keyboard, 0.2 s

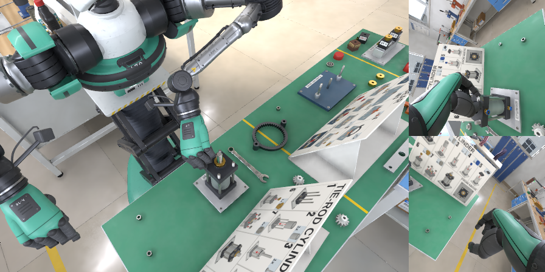R -329 522 166, -1 100 2, 71 2 -70, 21, tips 15 22 124, 15 72 125, 6 43 74, -10 40 67, -22 39 60. L -43 582 351, 38 92 -5, 13 0 99, 1, tips 16 -35 124, 16 -58 125, 6 -44 69, -9 -40 61, -21 -40 55. Base. Camera 733, -6 80 60, 100 8 0

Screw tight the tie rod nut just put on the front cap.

L> w1 i1 e19 x1 middle 0 0 -1 ring 0 0 -2 little 0 0 -2
